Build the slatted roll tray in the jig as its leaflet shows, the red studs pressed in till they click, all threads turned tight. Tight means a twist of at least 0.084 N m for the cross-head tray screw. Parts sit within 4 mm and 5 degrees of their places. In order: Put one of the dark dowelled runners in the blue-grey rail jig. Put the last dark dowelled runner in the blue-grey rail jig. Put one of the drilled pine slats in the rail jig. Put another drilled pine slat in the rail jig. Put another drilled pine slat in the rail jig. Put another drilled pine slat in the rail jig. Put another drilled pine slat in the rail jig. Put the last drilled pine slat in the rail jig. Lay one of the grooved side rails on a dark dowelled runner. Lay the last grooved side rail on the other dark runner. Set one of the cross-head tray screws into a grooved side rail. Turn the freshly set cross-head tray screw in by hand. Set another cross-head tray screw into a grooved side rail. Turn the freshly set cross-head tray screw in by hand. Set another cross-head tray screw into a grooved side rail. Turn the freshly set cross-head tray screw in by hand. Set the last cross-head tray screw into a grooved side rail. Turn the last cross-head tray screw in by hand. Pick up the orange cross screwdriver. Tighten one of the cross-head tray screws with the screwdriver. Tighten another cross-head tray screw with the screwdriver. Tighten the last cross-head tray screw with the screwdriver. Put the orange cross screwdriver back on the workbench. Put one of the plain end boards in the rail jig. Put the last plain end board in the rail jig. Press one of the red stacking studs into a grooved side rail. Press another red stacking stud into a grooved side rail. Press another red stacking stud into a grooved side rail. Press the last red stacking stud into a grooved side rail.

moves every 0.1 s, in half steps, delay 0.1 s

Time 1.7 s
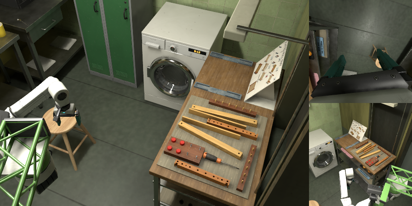C547 R388807502500600500400500500094e321774462

hold
R500496500
R500484500e500486500
R500470500e500470500
R500458500e500458500
R500450500e500454502
R500452498e502456502
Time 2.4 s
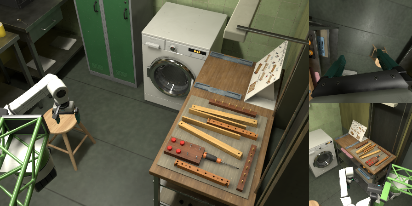C547 R388801502500600500400500500094e321769462

R500458498e500460500
R500460500e500460500
R500462500e500462500
R500462500e500462500
R500462500e500464500
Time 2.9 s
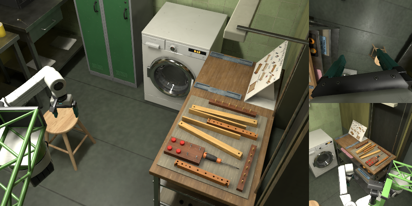C547 R388790502500600500400500500094e321758463

R500464500e500466500
R500466498e500466500
R500466498e500466500
R500466500e500468500
R500466500e500468500
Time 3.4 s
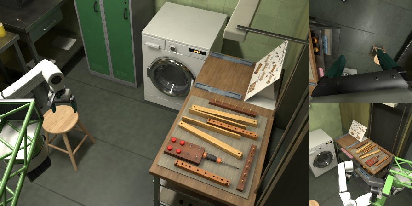C547 R388780502500600500400500500094e321748463

R500468500e500468500
R500474500e500472498
Re500480498
hold
hold
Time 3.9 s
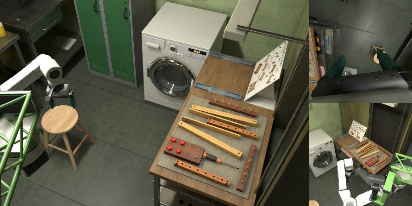C547 R388774502500600500400500500094e321741462

hold
hold
hold
R489506493e487488487
R472516488e468476468
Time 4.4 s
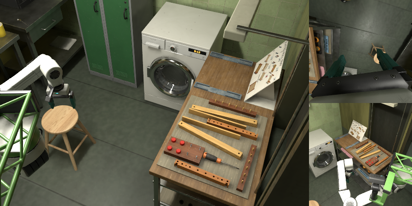C547 R388774502500600500400500500094e321741462

R446530476500498500500e446468441
R423544466500496500500e440484421
R410552461500494500500e437502404
R406556461500494500500e445506399
R403556456500492500500e454512395
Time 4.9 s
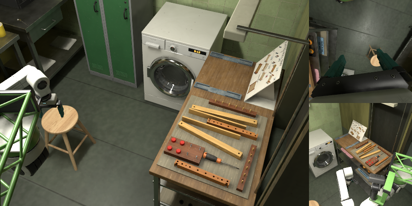C547 R370785495500600500400500497094e308737446

R404554454500492500500e459518390
R404552452500490500500
R405552450500490500500
R405550446500488500500
R406546442500488500460e492518390
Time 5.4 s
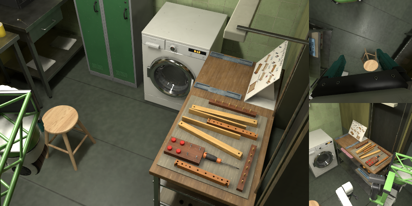C547 R345799482500600500401500488094e298742417

R410542437500488500460e497506393
R411538431500486502460
R415532424500484502500
R420526417500484500500
R429518406500484500460
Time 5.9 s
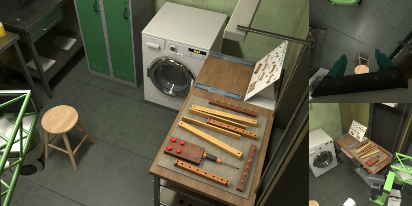C547 R321810464500600500403500476080e298746387

R439510398500484500467
R448506394500486500500e539486390
R455504390498486500500e545480391
R462504387498488502500e553480393
R468502384500488500500
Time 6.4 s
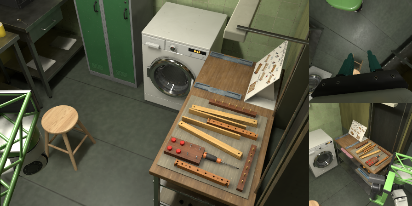C547 R306812436500600500407500463042e307744357

R473502383500490500500
R475502384500494500500
R478502388498496500500
R482500396498496500500e568476433
R489498422
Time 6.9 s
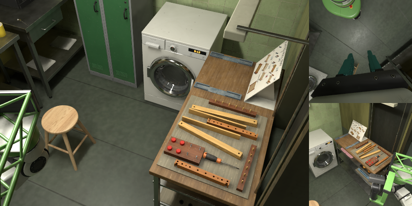C547 R299813406500600500410500457042e326740332

R493498449
R497500477
R500500492
hold
R500500500
hold
E507503
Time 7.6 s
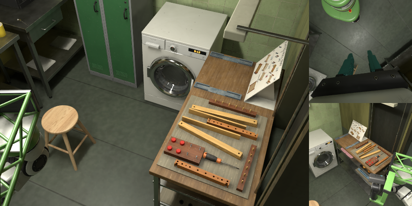C547 R298813397500600500410500456042e334737325

E527513
E557528
E590544
E618557
E638566
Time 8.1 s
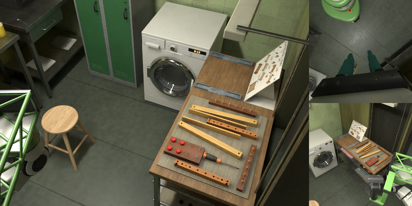C547 R298813397500600500410500456042e334737325

E647571
E645570
E631563
E607552
E575536
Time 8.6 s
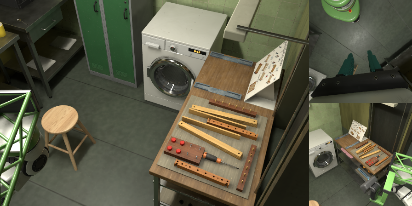C547 R298813397500600500410500456042e334737325

hold
hold
hold
hold
hold
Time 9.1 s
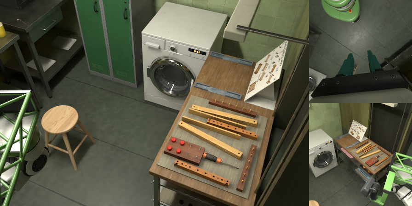C547 R298813397500600500410500456042e334737325

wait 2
B500500499
B501502496
B504504491
B506506486
B507509480
B509511475
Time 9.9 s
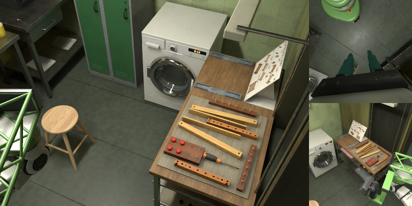C547 R299813401500600500409500459042e333737328

B511513470
B513516464
B516518460
B518519455
B519521450
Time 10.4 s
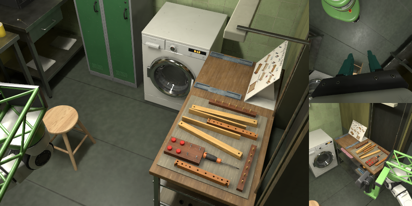C547 R302813418500600500405500470042e327737341

B520523446
B522525442
B524527438
B526528434
B527529431
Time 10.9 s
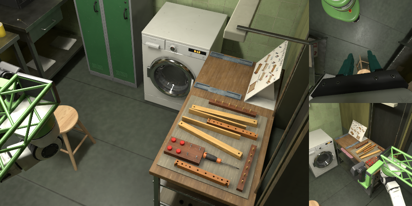C547 R313813447500600500400500491042e321737366

B528530429
B529532426
B530533423
B531533421
B532534419
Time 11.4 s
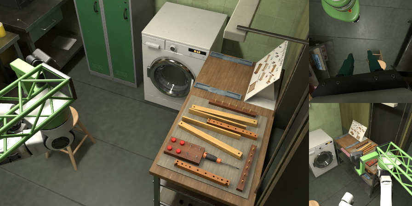C547 R336813480500600500402500520042e321737400

B533534418
B533535417
B533535416
B533535415
B534535416
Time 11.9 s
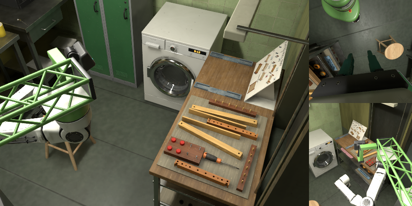C547 R373813508500600500413500549042e334737437

B534535416
B533535417
B532535418
B531534419
B531533421
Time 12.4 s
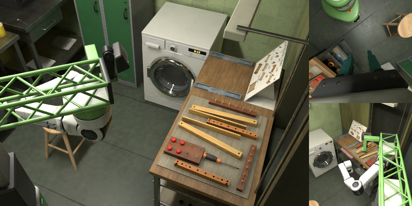C547 R417813523500600500433500575042e357737468

B531532424
B529531426
B528530428
B527529431
B525528435
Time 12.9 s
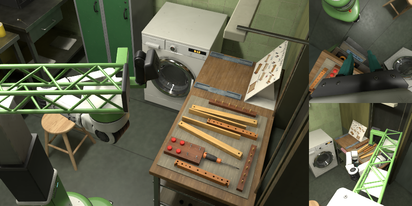C547 R459813523500600500458500591042e386737489

B524527439
B522525442
B521523446
B519521451
B517519456
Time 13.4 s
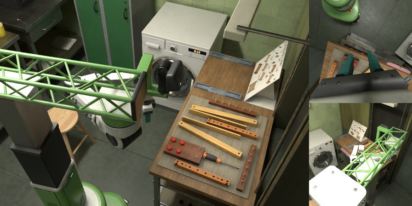C547 R491813515500600500480500598042e412737498

B515517460
B513515465
B512513470
B510511475
B507509480
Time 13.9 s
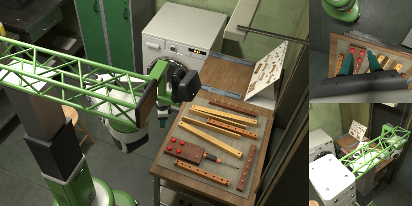C547 R510813506500600500495500600042e430737501

B505506486
B503504491
hold
hold
hold
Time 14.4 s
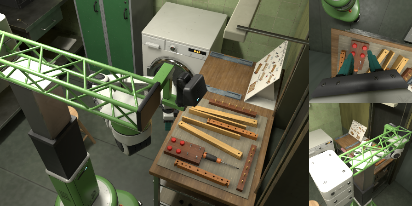C547 R516813503500600500500500600042e435737502

hold
hold
hold
B500501500
B500503500
B500506500
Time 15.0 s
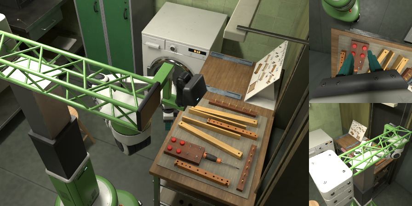C547 R516813503500600500500500600042e435737502

B500510500
B500513500
B500516501
B500520501
B500523500
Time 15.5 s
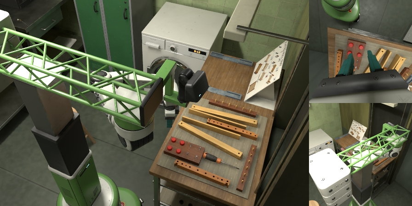C547 R519813508500600500500500600042e438737507

B500526501
B500529501
B499532501
B499534501
B500536501
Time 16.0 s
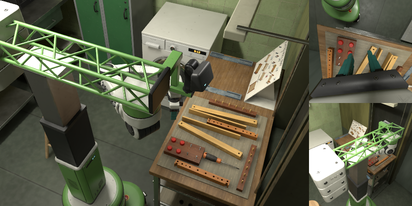C547 R525813522500600500499500600042e444737521

B500539501
B500542501
B500544501
B500545501
B500546501
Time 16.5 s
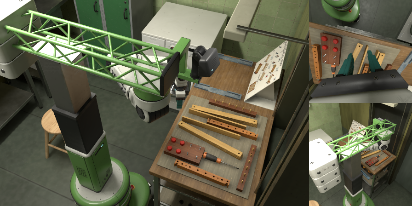C547 R534813543500600500499500600042e453737541

B499548501
B499550502
B500550502
B500551501
B500552501
